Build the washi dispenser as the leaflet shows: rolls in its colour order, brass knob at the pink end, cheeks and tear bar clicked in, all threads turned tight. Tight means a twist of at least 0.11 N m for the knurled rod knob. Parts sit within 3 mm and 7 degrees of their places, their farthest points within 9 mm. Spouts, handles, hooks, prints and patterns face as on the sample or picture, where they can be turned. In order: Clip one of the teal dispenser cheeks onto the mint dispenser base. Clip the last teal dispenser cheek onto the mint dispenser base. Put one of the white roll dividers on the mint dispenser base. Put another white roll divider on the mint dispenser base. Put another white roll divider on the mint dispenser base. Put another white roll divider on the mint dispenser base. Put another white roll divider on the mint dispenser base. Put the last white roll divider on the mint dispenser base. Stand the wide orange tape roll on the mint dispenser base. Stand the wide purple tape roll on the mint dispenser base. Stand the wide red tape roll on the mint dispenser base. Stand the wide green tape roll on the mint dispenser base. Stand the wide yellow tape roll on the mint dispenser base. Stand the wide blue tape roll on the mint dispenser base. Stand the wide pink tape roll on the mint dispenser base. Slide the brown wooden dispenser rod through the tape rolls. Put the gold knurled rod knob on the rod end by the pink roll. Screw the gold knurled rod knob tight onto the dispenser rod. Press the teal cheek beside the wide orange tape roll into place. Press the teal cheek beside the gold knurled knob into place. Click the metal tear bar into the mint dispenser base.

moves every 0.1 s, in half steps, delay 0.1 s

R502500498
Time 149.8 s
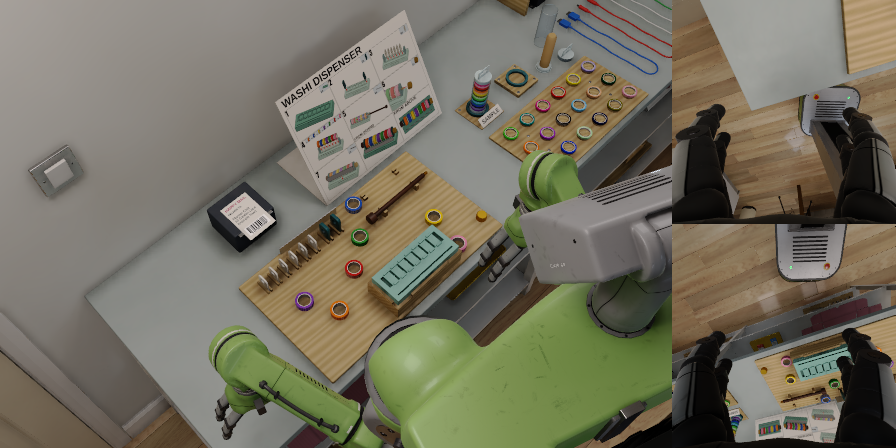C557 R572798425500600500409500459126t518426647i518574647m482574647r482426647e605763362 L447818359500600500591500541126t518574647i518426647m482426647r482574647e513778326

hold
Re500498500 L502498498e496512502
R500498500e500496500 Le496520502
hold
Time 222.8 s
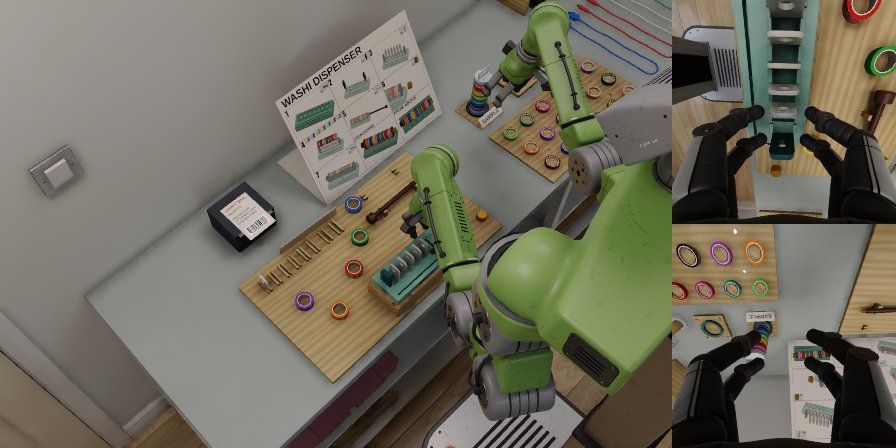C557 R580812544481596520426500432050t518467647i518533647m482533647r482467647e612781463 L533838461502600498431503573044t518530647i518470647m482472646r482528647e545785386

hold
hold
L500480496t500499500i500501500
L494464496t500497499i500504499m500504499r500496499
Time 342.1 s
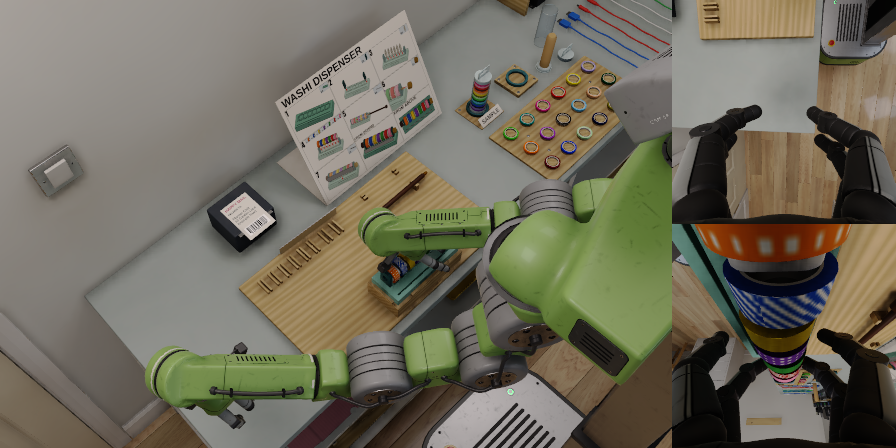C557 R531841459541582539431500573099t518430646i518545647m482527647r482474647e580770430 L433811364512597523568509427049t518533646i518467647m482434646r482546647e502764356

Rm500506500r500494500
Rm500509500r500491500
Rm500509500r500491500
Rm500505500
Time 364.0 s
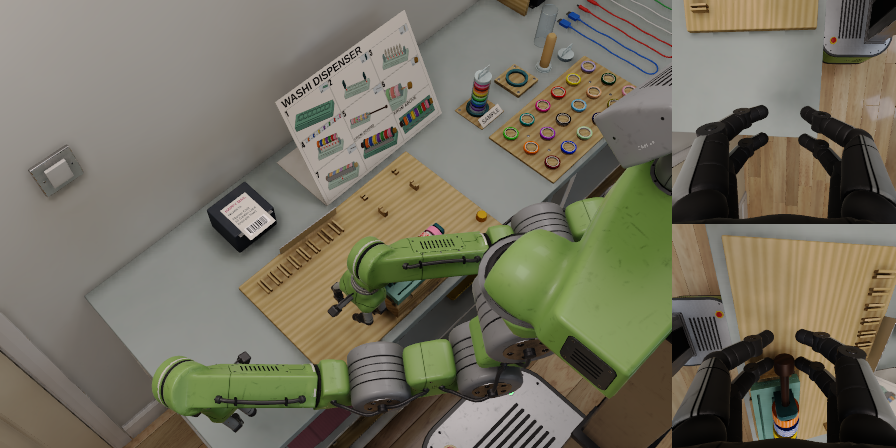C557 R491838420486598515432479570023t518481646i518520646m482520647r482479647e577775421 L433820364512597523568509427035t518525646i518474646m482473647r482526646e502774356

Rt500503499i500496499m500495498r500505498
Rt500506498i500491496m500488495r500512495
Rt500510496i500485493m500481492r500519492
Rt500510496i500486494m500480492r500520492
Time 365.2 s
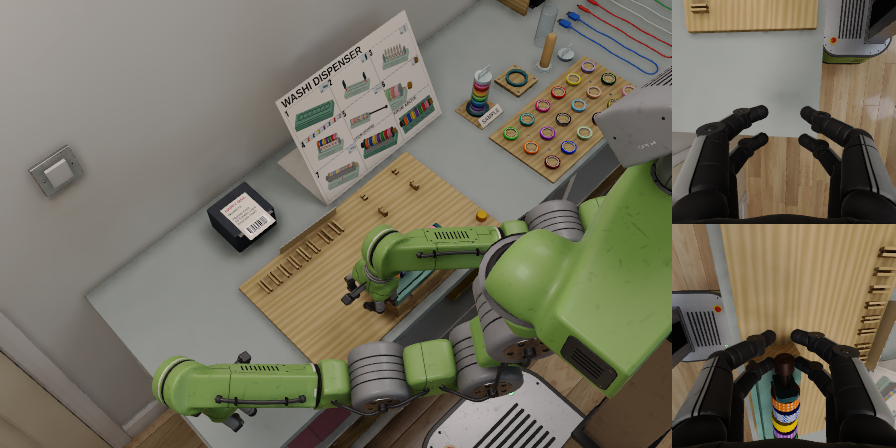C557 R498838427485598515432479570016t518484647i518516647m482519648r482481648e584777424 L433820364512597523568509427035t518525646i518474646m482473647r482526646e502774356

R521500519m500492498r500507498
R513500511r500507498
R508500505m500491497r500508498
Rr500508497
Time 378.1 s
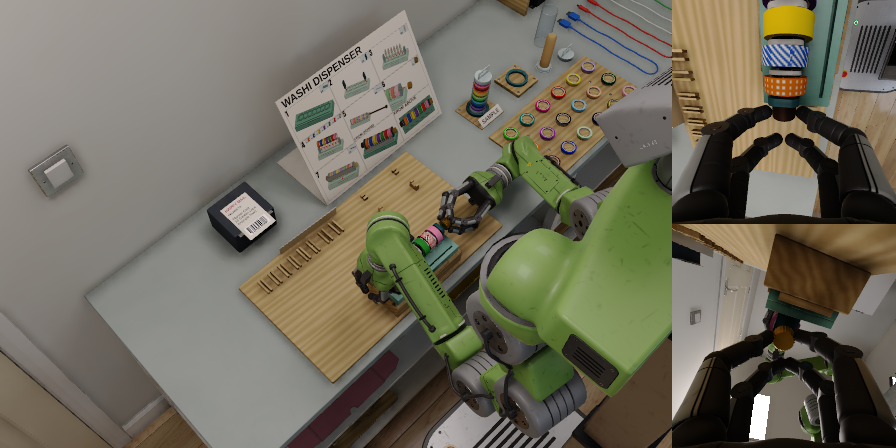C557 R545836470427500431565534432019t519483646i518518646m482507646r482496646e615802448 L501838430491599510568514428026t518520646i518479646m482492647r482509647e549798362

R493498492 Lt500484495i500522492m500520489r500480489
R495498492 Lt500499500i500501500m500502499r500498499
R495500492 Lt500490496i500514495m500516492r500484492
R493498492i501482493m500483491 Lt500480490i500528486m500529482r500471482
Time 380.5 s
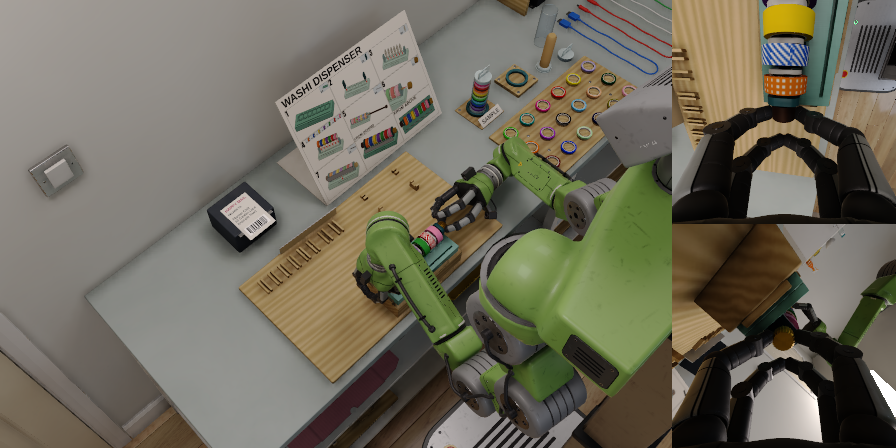C557 R540837471427500431552435445019t519483646i518517646m482506646r482496646e612799452 L501838430491599510568514428019t518517645i518482645m482496645r482505645e549798362

Rt500513495i501480492m500481490r500519489
Rt500515493i501476489m500478487r500523486
Rt500519491i501471485m500472483r500528482 L502498498
R502500500t500522490i501467483m500469480r500531479
R504498502i501468483
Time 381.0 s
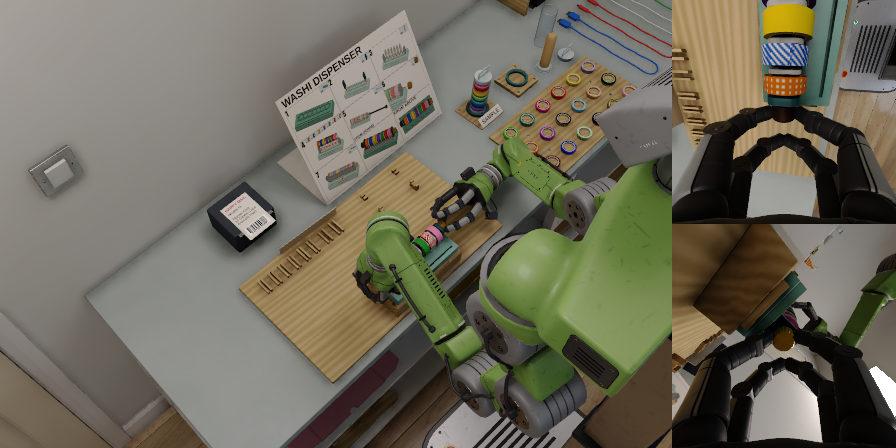C557 R540837471427500431551433446018t518483645i518517646m482506646r482496646e612799452 L501838430491599510568514428019t518517645i518482645m482496645r482505645e549798362

R504498502i501468484
R504498504t500524488i501465481m500466477r500534476
Rt500525487i501463479m500465475r500535474
Ri501464479
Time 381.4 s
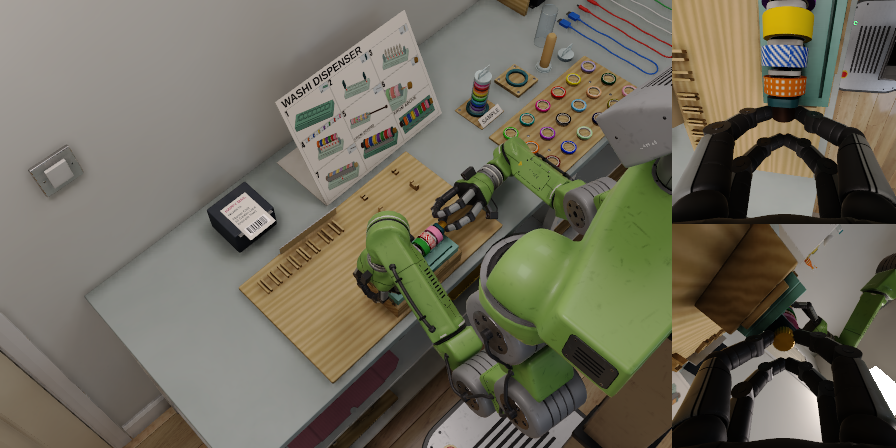C557 R540837471427500431551433446017t518484645i518517646m482506645r482496646e612799452 L502838430491599511568514428019t519517645i518482645m482496645r482505645e549798362

Ri501464479
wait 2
R500498498
hold
R502498500
hold
R502498498
hold
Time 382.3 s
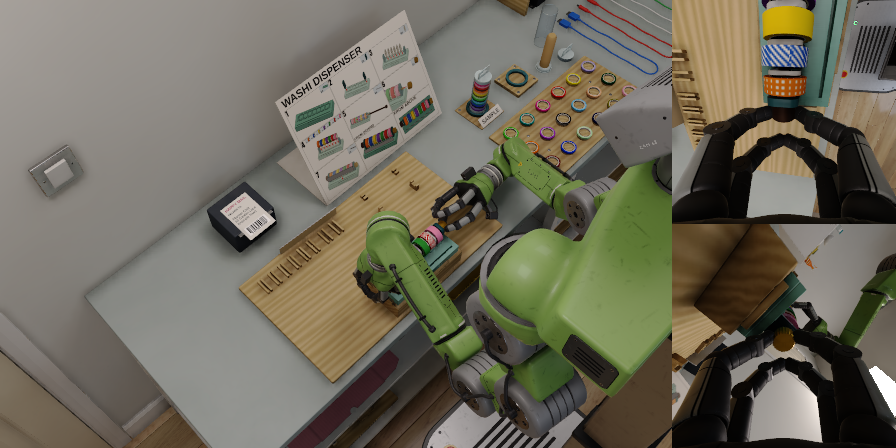C557 R540837471427500431551433446017t518484645i518516646m482506645r482496646e612799452 L501838430491599511568514428019t519517645i518482645m482496645r482505645e549798362

Rm500466475r500534474 Lm500535474r500465474
Rm500467475r500533474 Lm500534474r500466474
Rm500468476 Lt500476488r500466475
Rt500513495i500480492m500484490r500517490 Lt500471484i500543473m500539467r500461467
Rt501500500i500499500m500503501r500497501 Lt500470483i500544472m500541466r500459466
Rt500499500i500501500m500504501r500495501 Li500544471m500541465r500459465
Rt500499499i500501499m500505500r500494500 Lr500458465
Rt500498500i500500499m500504500
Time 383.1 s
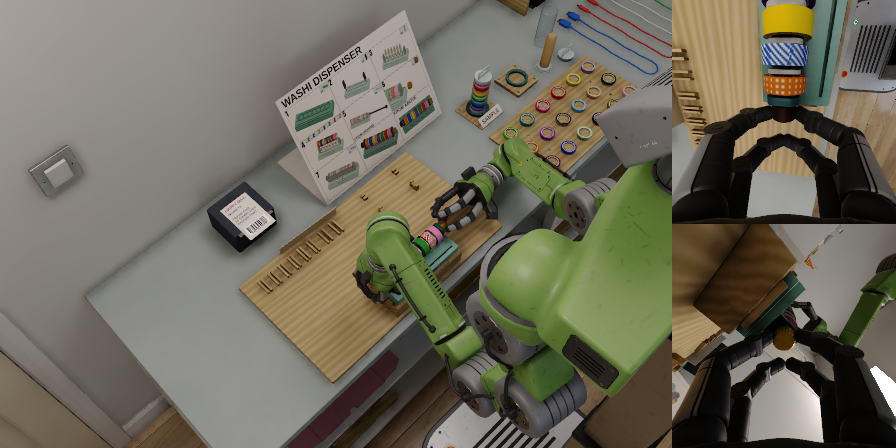C557 R540836471427500431551433446021t518482646i518519646m482509646r482493646e612799452 L501838430491599510568514428019t519517645i518482645m482496645r482505645e549798362

Rt500497500i500501500m500503500r500497500
Rt500491501i500506500m500510501r500490501
Rt500489501i500507500m500512501r500486501
Rt500487502
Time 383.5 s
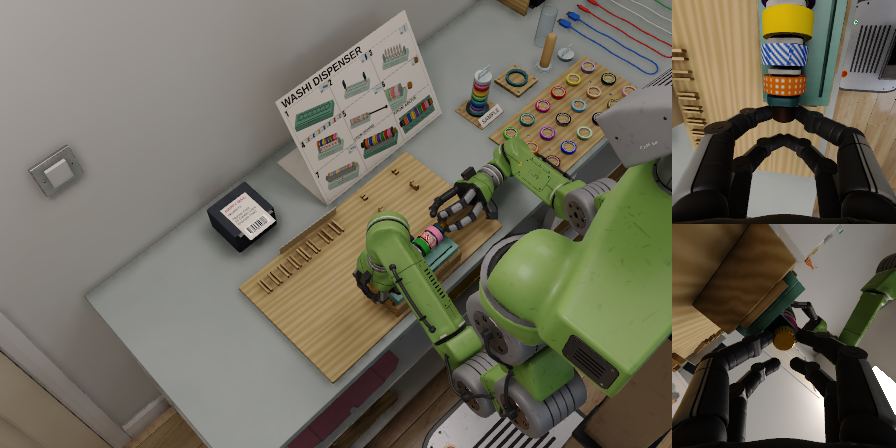C557 R540836471427500431551433446026t518481645i518523646m482517646r482485646e612799452 L501838430491599510568514428019t519517645i518482645m482496645r482505645e549798362

R500502498t501487502i500500501
Rt501487502i500497500
Rt501487502i500497500
R498500500t501486503i500498500
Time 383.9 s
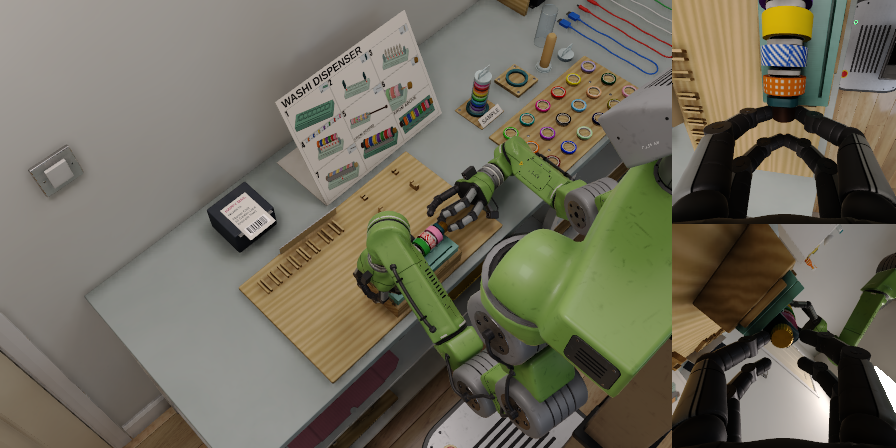C557 R540836471427500431551433446031t518477645i518524646m482524647r482476646e612799452 L502838430490599510568514428019t519517645i518482645m482496645r482505645e549798362

R498494504504502500500t501485503
R498486506510506503500t500484503m500499500r500501500
R498480504520512507500
R500472500531518512500
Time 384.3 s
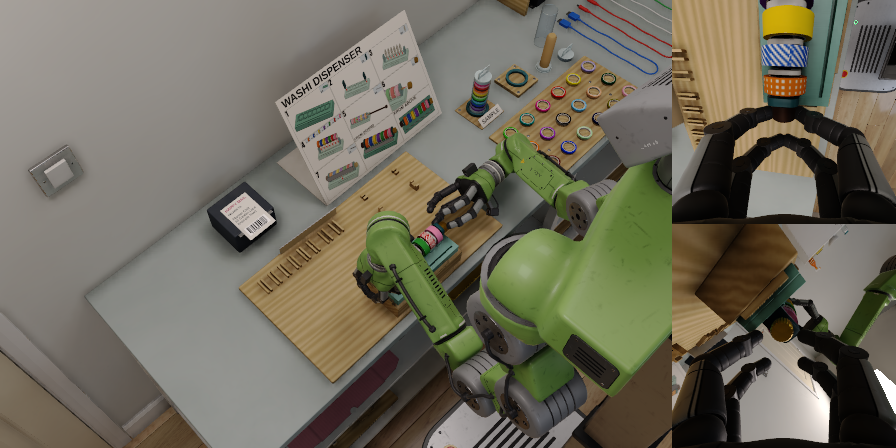C557 R540834472425502434550436441041t519466647i518523646m482524647r482477646e613799451 L501838430491599510568514428019t519517645i518482645m482496645r482505645e549798362

R507466491539524515500t500504500 L502498498
R515468485537526516500t500512499
R517476481529522514500t500513499
R513486485517514509500t500509499 L502498500
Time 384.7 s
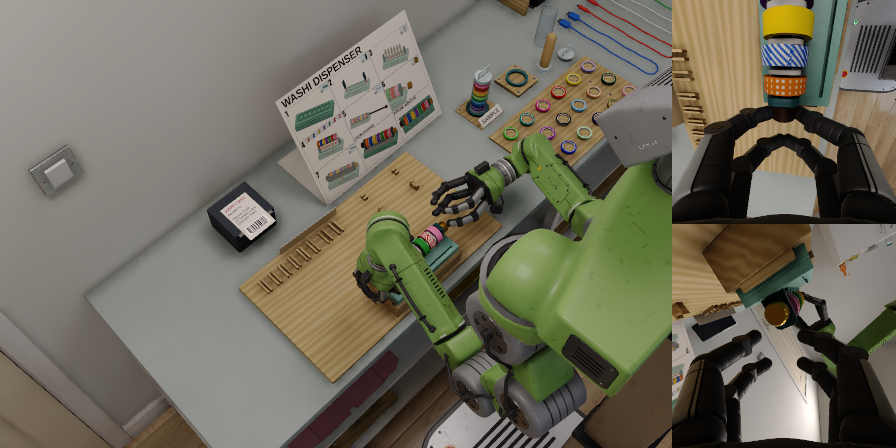C557 R541829471415510448543459420037t519470647i518523646m482523646r482477646e620801436 L501838430491599510568514428019t519517645i518482645m482496645r482505645e549798362

R506494494506506506500
Rt500502500
hold
R500500498500500500500
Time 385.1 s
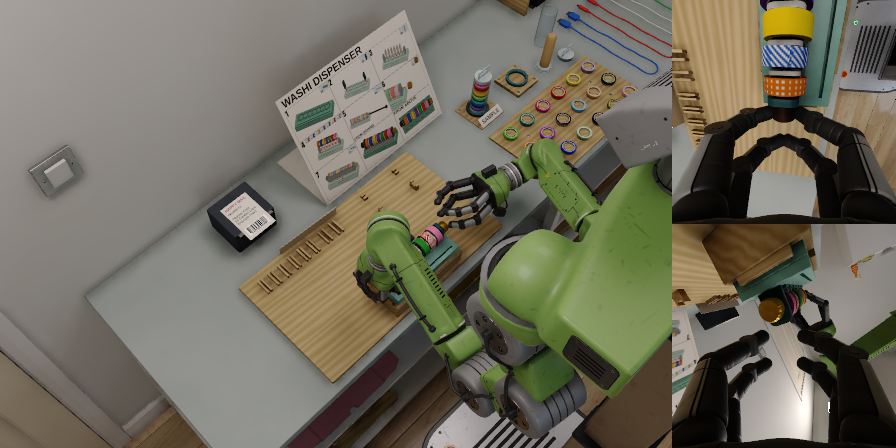C557 R542828470412510453541464416031t519477647i518523646m482523646r482477646e622801430 L501838430491599510568514428019t519517645i518482645m482496645r482505645e549798363

R502500498
hold
hold
Rt500489500i500492500
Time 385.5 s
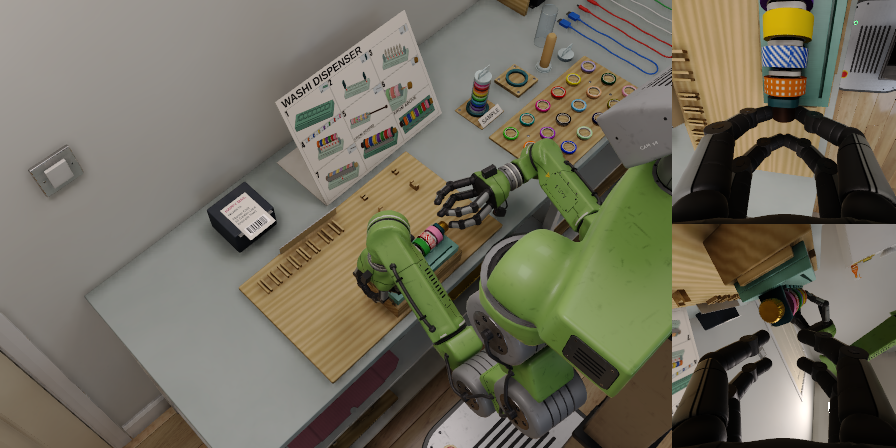C557 R542828470412510453541464416030t519477647i518523646m482523646r482477646e622801430 L502838430491599511568514428019t519517645i518482645m482496645r482505645e549798363

Rt500472500i500482493
Ri500482493
Ri500482492
Ri500484490
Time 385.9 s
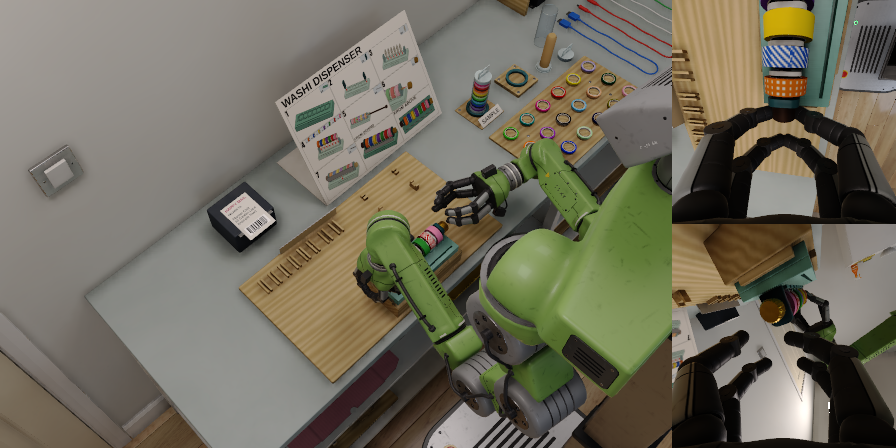C557 R542828470412510453541464416039t519451647i518506641m482523646r482477646e622801430 L501838430491599510568514428019t519517645i518482645m482496645r482505645e549798363

Ri500484490
Ri500489491
Ri500493492
Ri500496494
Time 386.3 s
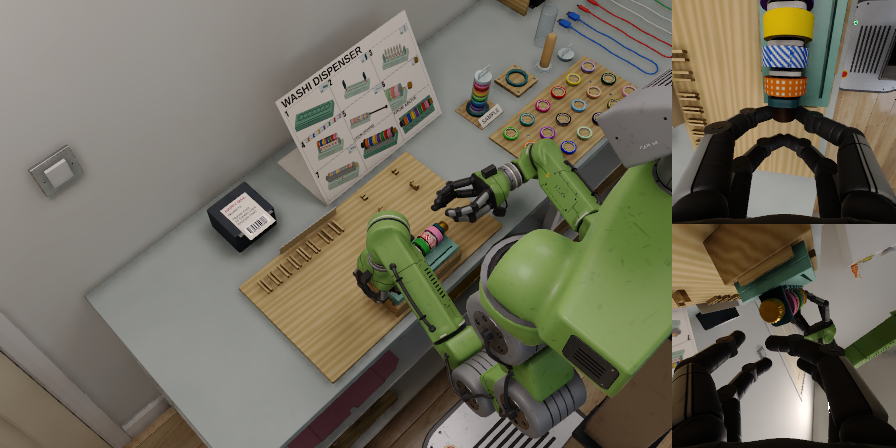C557 R542828470412510453541464416024t519449647i518489629m482523646r482477646e622801430 L502838430491599510568514428019t519517645i518482645m482496645r482505645e549798363

hold
hold
R493498486
R486498475
R482498469
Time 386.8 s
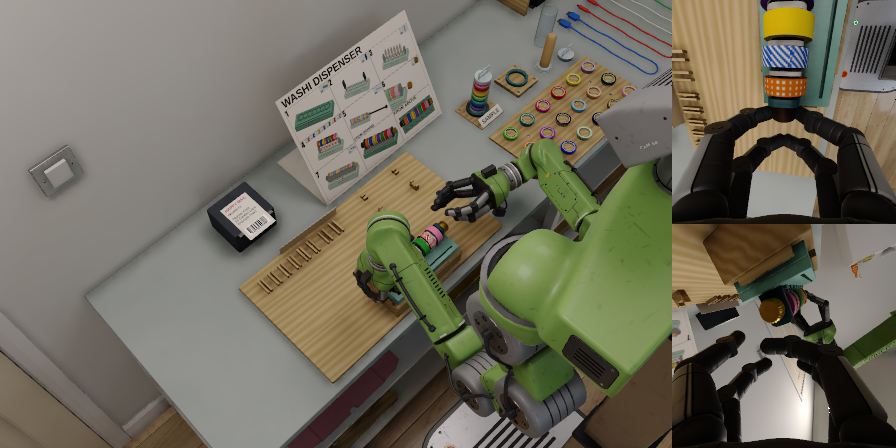C557 R542828470412510453541464416021t519449647i518486625m482523646r482477646e622801429 L502838430491599510568514428019t519517645i518482645m482496645r482505645e549798363

R484500473
R493512480
R497526490
R489530511
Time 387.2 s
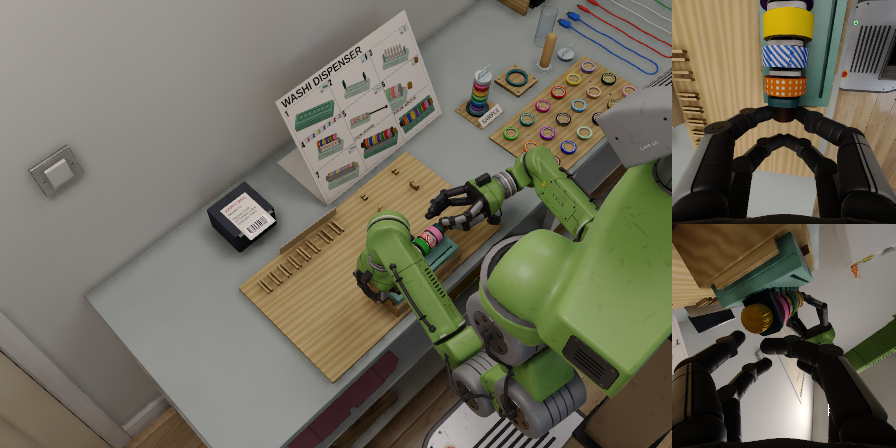C557 R538828464413510453541464416021t519449647i518486625m482523646r482477646e623801426 L502838430491599511568514428019t519517645i518482645m482496645r482505645e549798363

R474526528
R462534537
R460532537
R470514528
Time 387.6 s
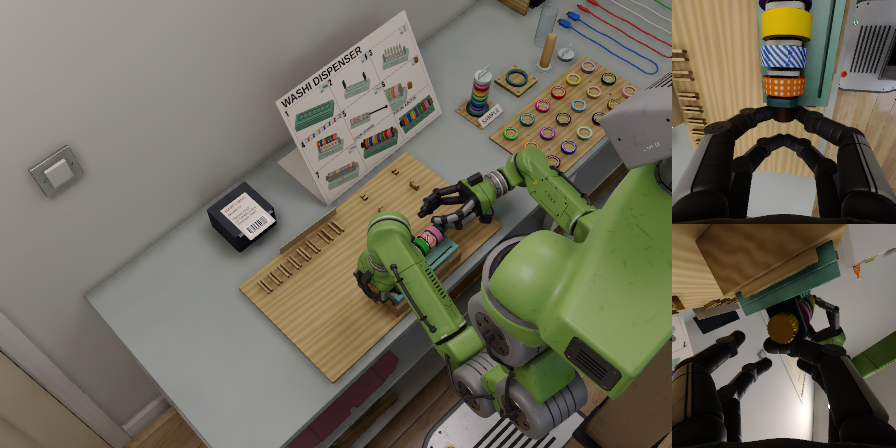C557 R534832469412510453541465416024t519449647i518489627m482523646r482477646e620802433 L502838430490599511568514428018t519517645i518482645m482496645r482505645e549798363

R487492513
R511476487
R532470466
R545474451
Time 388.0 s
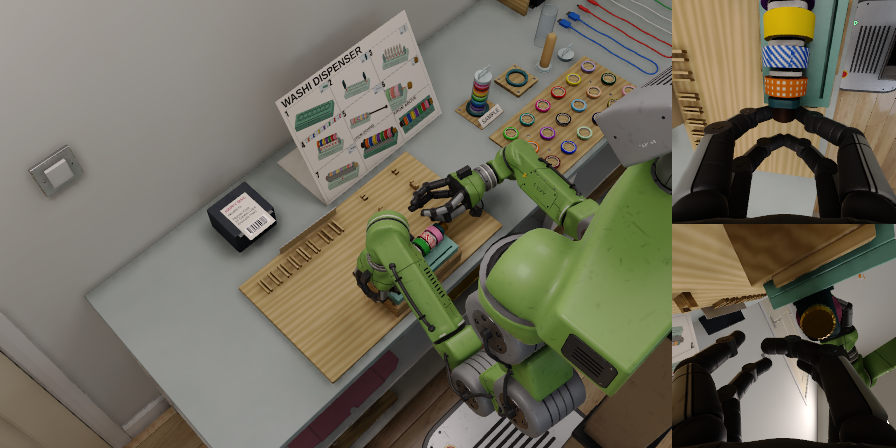C557 R530832473413510452541464416021t519449647i518486625m482523646r482477646e618802437 L501838431491599510568514428018t519517645i518482645m482496645r482505645e549798363

R543478453
R530500468
R511520487
R489528513
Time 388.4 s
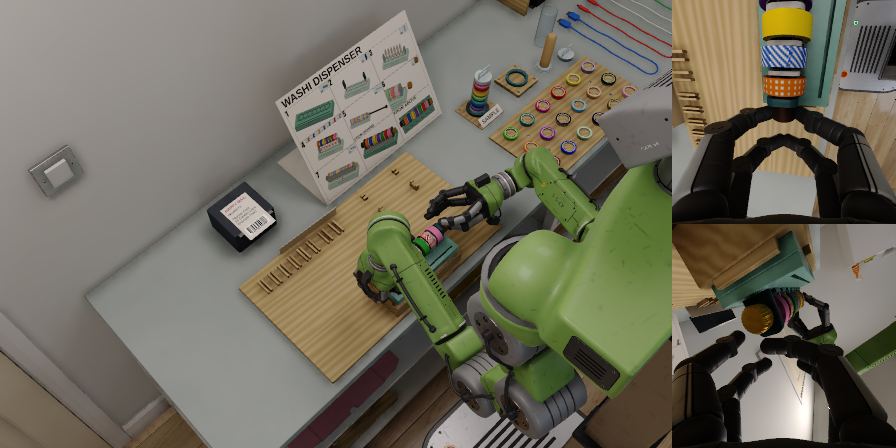C557 R538829464412511453541464416021t519449647i518486625m482523646r482477646e624802426 L502838430490599511568514428018t519517645i518482645m482496645r482505645e549798363

R470528530
R460534537
R460532537
R470514528
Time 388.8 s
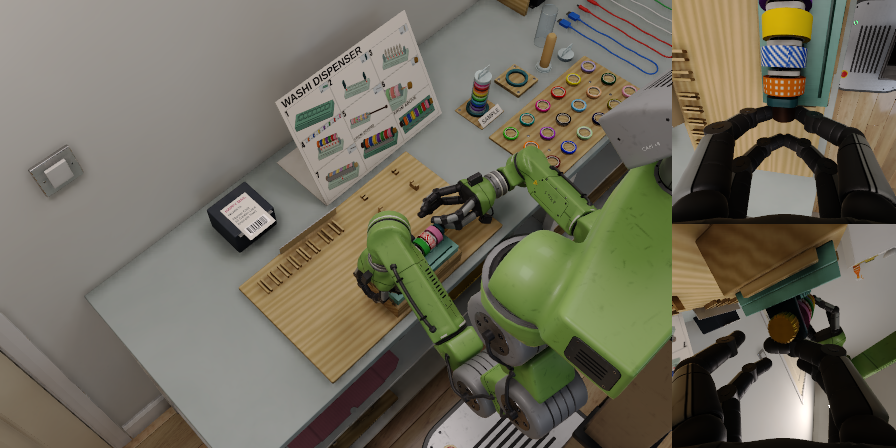C557 R534832469412510453541465416024t519449647i518489627m482523646r482477646e620802433 L502838430490599510568514428018t519517645i518482645m482496645r482505645e549798363

R485492513
R509478487
R532472466
R545474453
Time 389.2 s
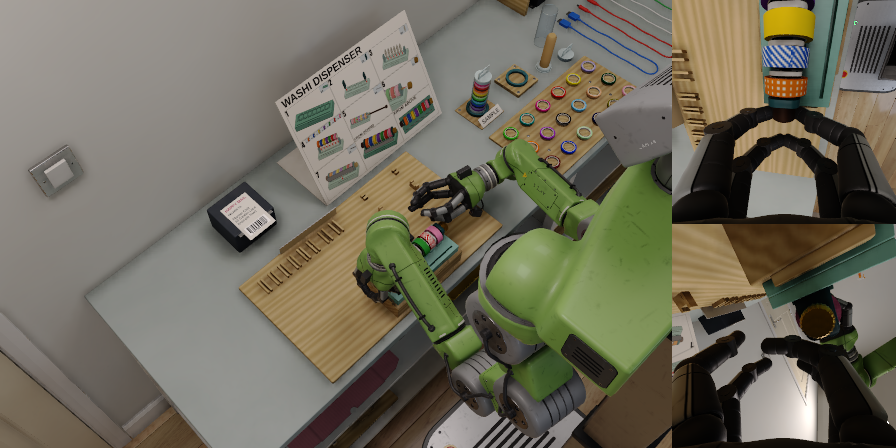C557 R530832473413510452541464416021t519449647i518486625m482523646r482477646e618802437 L501838431491599510568514428018t519517645i518482645m482496645r482505645e549798363

R543478453
R528498468
R511520487
R489528513
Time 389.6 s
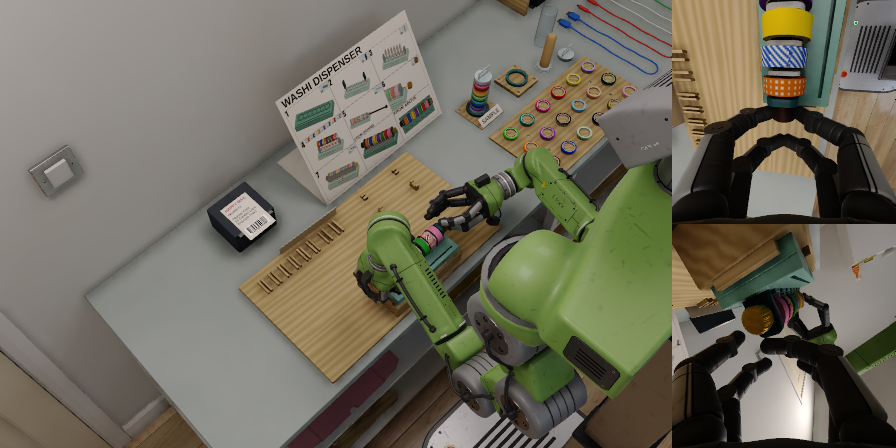C557 R538829464412511453541464416021t519449647i518486625m482523646r482477646e624802426 L502838430490599511568514428018t519517645i518482645m482496645r482505645e549798363

R472528530
R460534537
R460532537
R470514528i500497498
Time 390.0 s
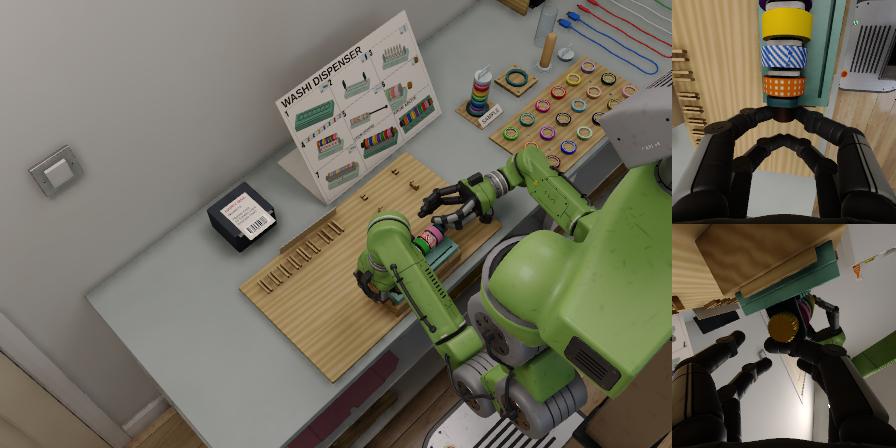C557 R534832469412510453541465416025t519449647i518490627m482523646r482477646e620802433 L502838430490599510568514428018t519517645i518482645m482496645r482505645e549798363

R483492511
R507476487
R532470466
R545474453
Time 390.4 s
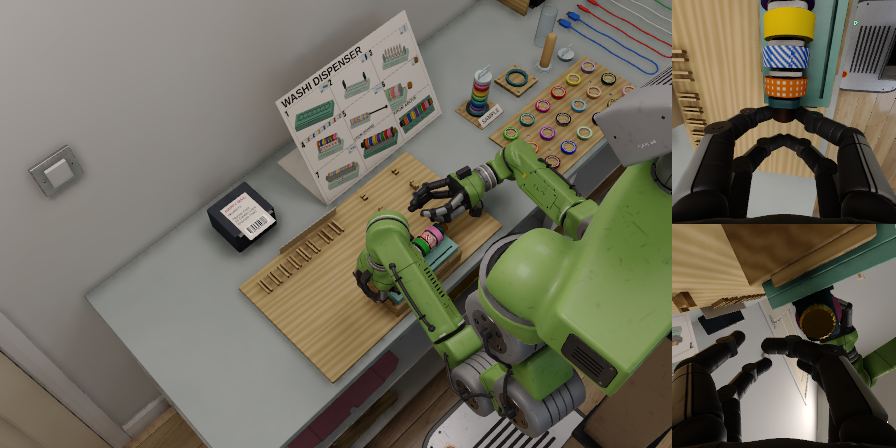C557 R530832473413510452541464416022t519449647i518487625m482523646r482477646e618802436 L501838431491599510568514428018t519517645i518482645m482496645r482505645e549798363

R543478453
R528500468
R511520487
R489528511
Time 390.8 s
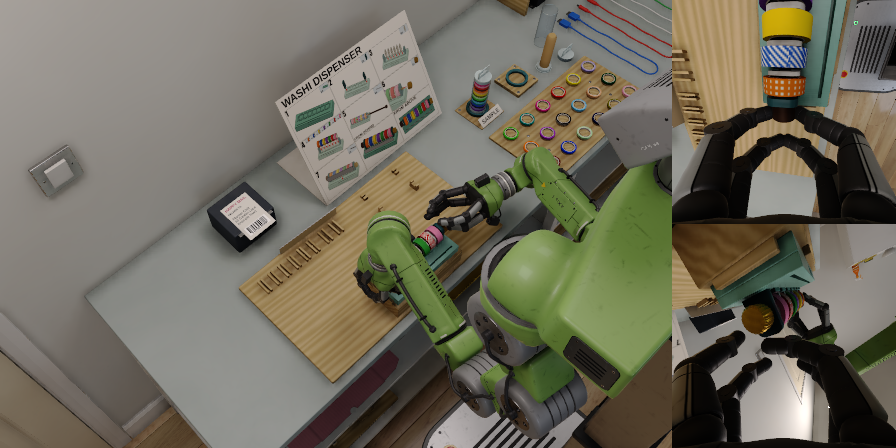C557 R538828464412511453541464416022t519449647i518487625m482523646r482477646e624802426 L502838430490599511568514428018t519517645i518482645m482496645r482505645e549798363

R472528530
R462534537
R456534537i500497499
R466514528
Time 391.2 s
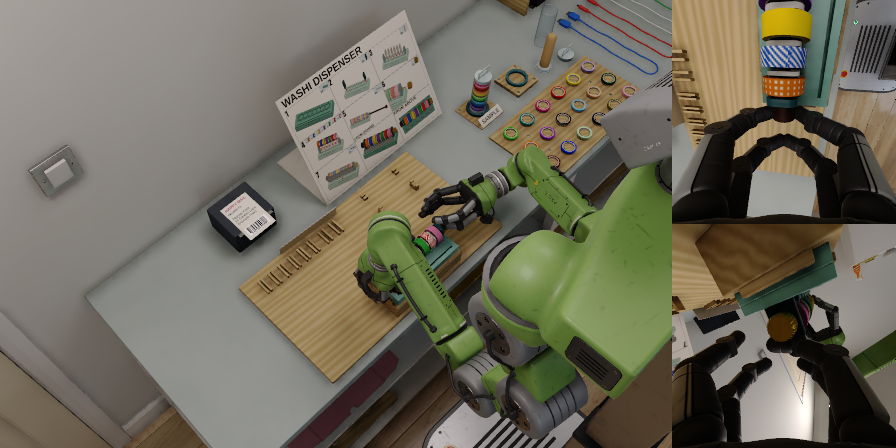C557 R534832469412510453541465416026t519449647i518491628m482523646r482477646e620803433 L502838430490599510568514428018t519517645i518482645m482496645r482505645e549798363

R481494511
R507478487
R532470466
R545472453e528490446 Le500502500
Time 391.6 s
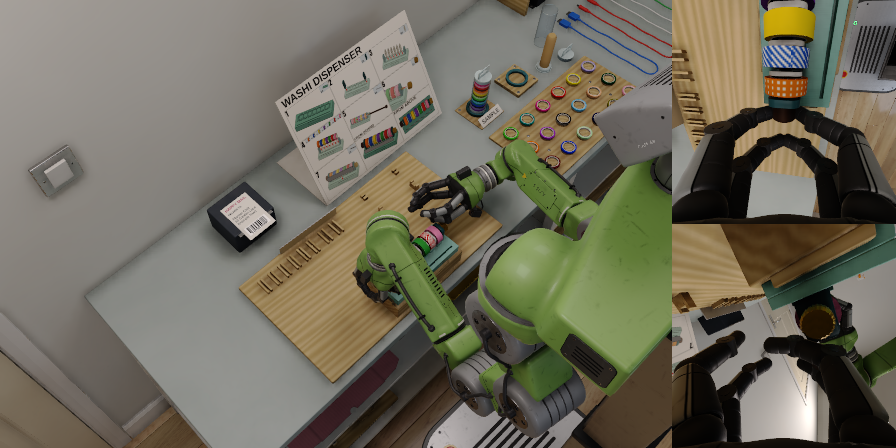C557 R530832472413510452541464416024t519449647i518489626m482523646r482477646e618803436 L501839431491599510568514428018t519517645i518482645m482496645r482505645e549798363

R543478453
R528500468 Li501544471m500542465
R511522487 Li501544471
R489528511 Li501544471
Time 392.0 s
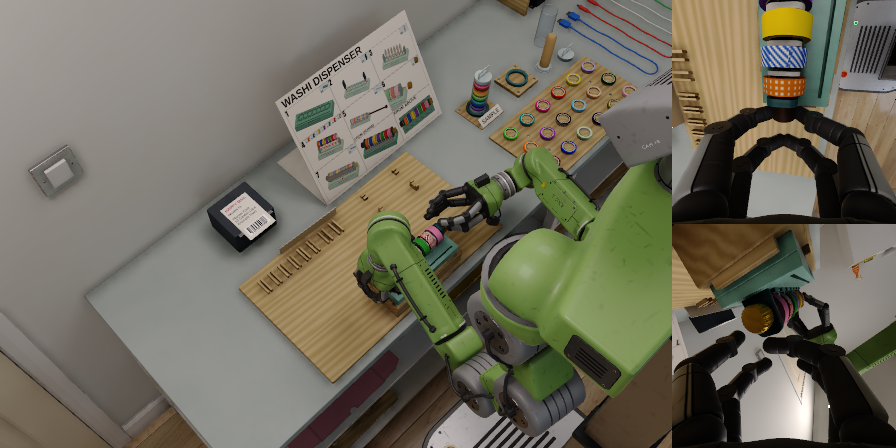C557 R538829464412511453541464416023t519449647i518488626m482523646r482477646e623801426 L502838430491599511568514428018t519517645i518482645m482496645r482505645e549799363

R472526530 L500500500i501544471
R462534537i500497499 Li501544471
R461532539 Li501544471
R466514528i500496498 Li501544471
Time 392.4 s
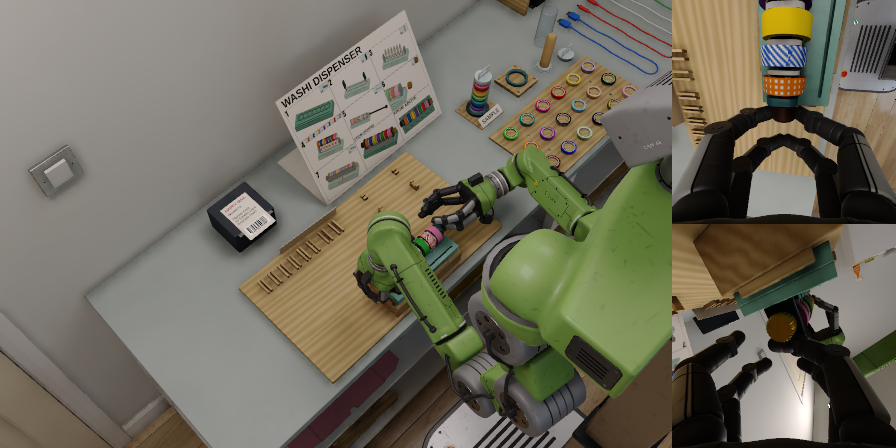C557 R534832469412510453541465416028t519449647i518493629m482523646r482477646e620802433 L502838430490599510568514428018t519517645i518482645m482496645r482505645e549798363

R481494513 Li501544471
R507478487 Li501544471
R532470466 Lt500469483i501544471
R545472451 Li501543471
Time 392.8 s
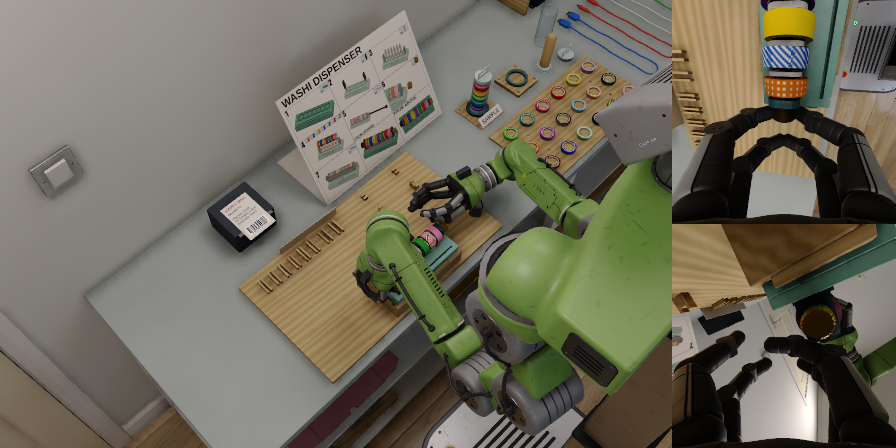C557 R530832473413510452541464416024t519449647i518489627m482523646r482477646e618802437 L501839431491599510568514428018t519517645i518483645m482496645r482505645e549799363

R543478453 Li501544471
R528500468 Li501544471
R511522487 Li501544471
R489528511 Li501544471
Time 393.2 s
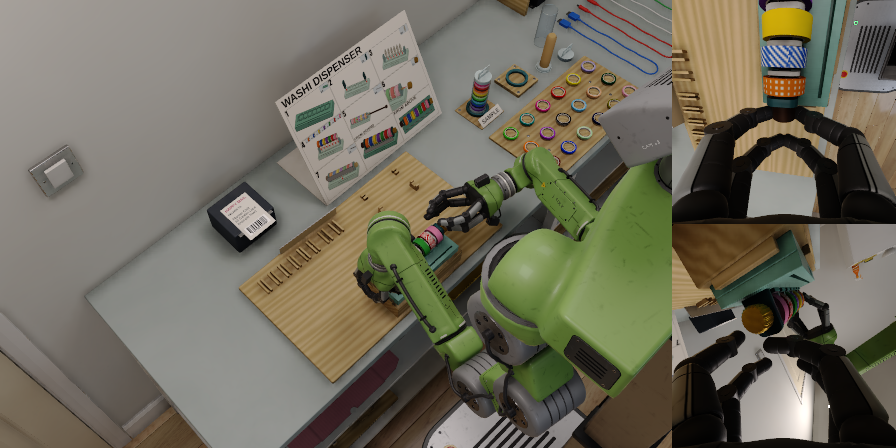C557 R538828464412511453541464416024t519449647i518488626m482523646r482477646e624801426 L502838430490599511568514428018t519517645i518482645m482496645r482505645e549799363

R472526530i500499499 Li501544471
R460534537 Li502544471
R459532539 Li502544471
R462516529i500495498 Li502544471
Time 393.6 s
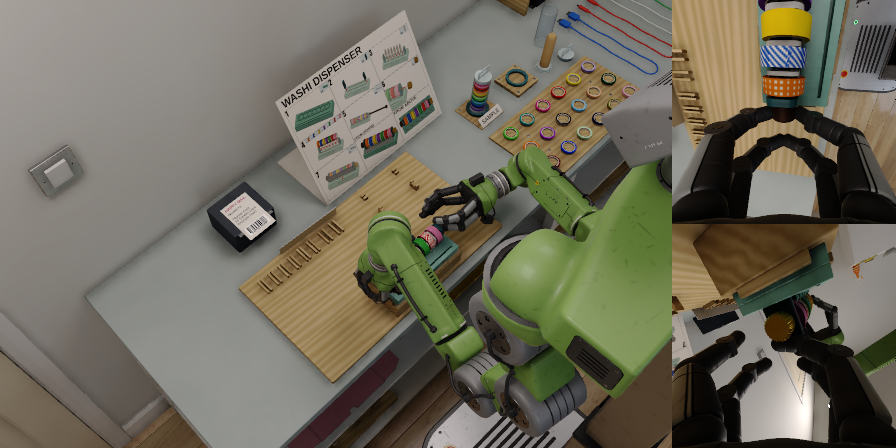C557 R535832469412510453541465416030t519449647i518495630m482523646r482477646e620802433 L502838430490599510568514428018t519517645i518482645m482496645r482505645e549798363

R477494514 Li502544471
R505478488 Li502544471
R532470466 Li502544471
R547472453 Li502543471
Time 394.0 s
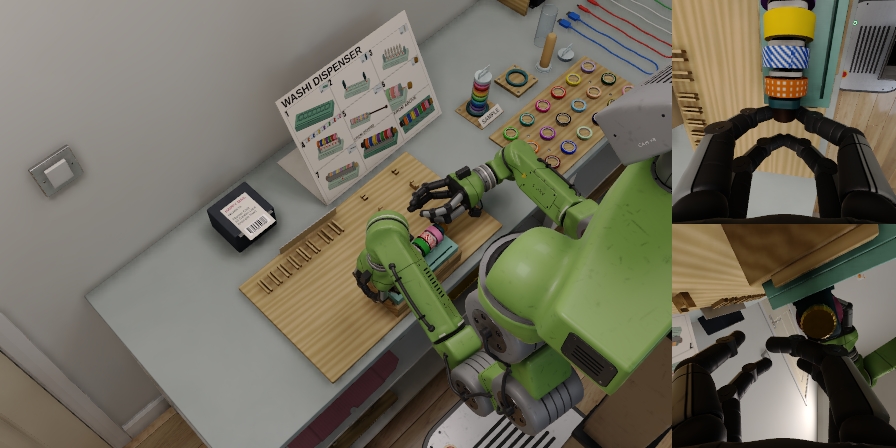C557 R530832472413510452541464417026t519449647i518491628m482523646r482477646e618802437 L501839431491599510568514428018t519517645i518483645m482496645r482505645e549799363

R543476453 Li502544471
R526486470 Li502544471
Li502544471
Li502544471
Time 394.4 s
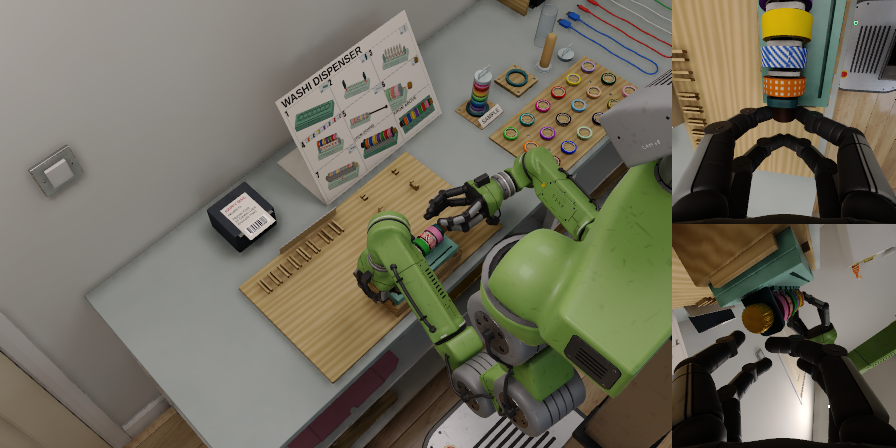C557 R538827464412511453541464416025t519449647i518490627m482523646r482477646e624801426 L502838430490599511568514428018t519517645i518482645m482496645r482505645e549799363

Li502544471
Li502544471
Li502544471
Li502544471
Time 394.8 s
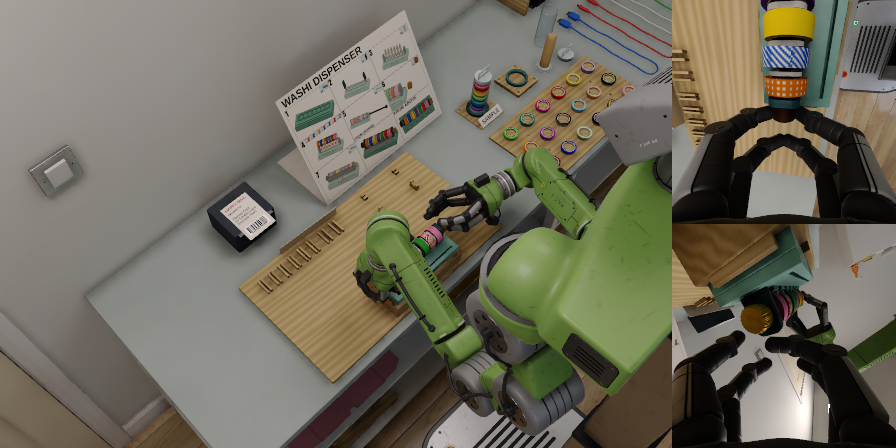C557 R538828464412510453541464416025t519449647i518490627m482523646r482477646e623801426 L501838430491599510568514428018t519517645i518482645m482496645r482505645e549799363

R502500498 Li502544471
R502500498 Li502544471
Li502544471
Li502544471
Li502544471
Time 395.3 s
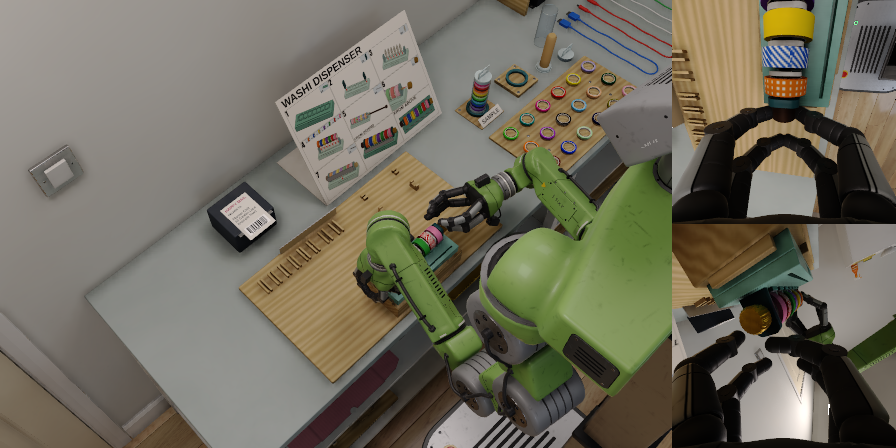C557 R538828464412510453541464416025t519449647i518490627m482523646r482477646e624801426 L501838430491599510568514428018t519517645i518482645m482496645r482505645e549799363

R504506496 Li502544471
R506520494 Li502544471
R496528502 Li502544471
R479526521 Li502544471
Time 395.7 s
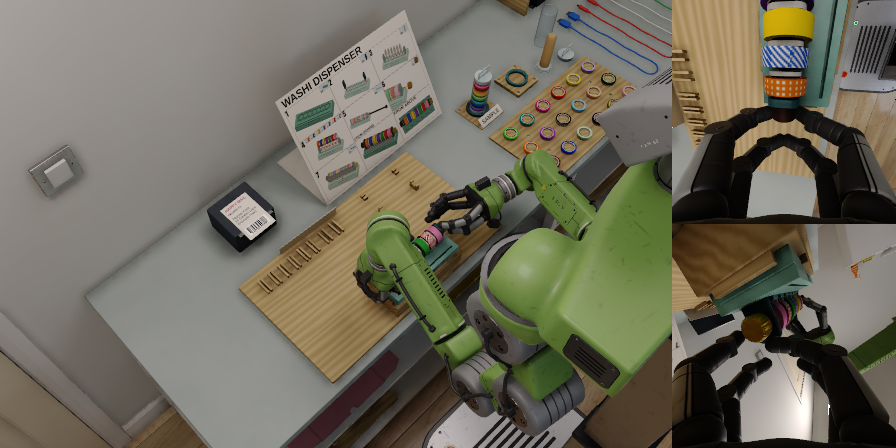C557 R538830463412510453541464416026t519449647i518491628m482523646r482477646e624802426 L501838430491599511568514428018t519517645i518482645m482496645r482505645e549799363

R466530534i500497499 Li502544471
R457538539i500496498 Lt499469483i502544471
R458528533 Li502544471
R465506520i500494497 Li502544471
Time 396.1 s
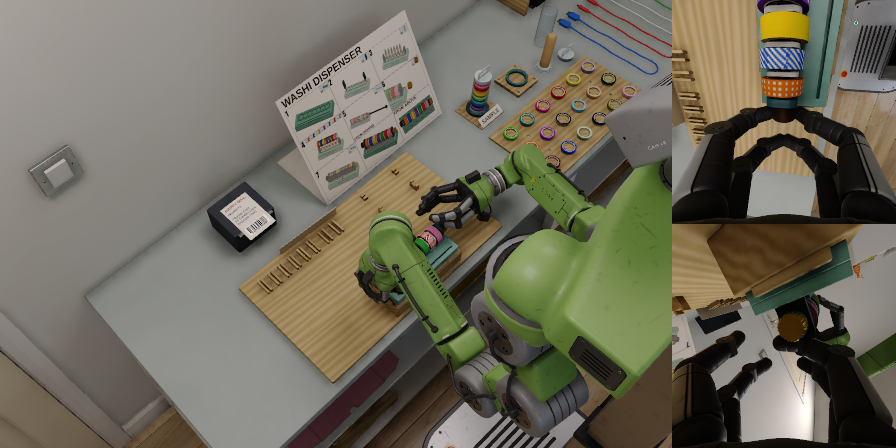C557 R533833471413510452542464416032t519449647i518497630m482523646r482477646e619802435 L502838430490599511568515428018t518517645i518482645m482496645r482505645e549798363

R488488499 Li502544471
R516474473 Li502544471
R541470457 Li502544471
R549472451 Li502544471
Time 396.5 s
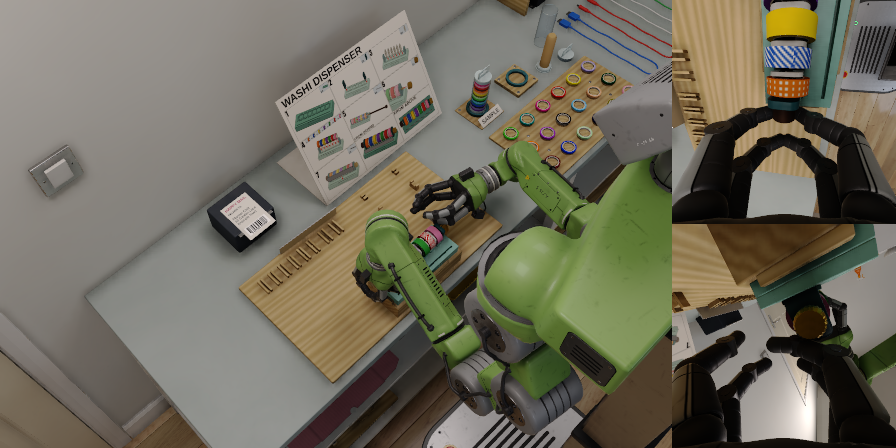C557 R532831470413511453541464416026t519449647i518491627m482523646r482477646e619802435 L501838431491599510568514428018t518517645i518482645m482496645r482505645e549799363

R539488459 Li502544471
R520512477 Li502544471
R498526500 Li502544471
R478528524 Li502544471
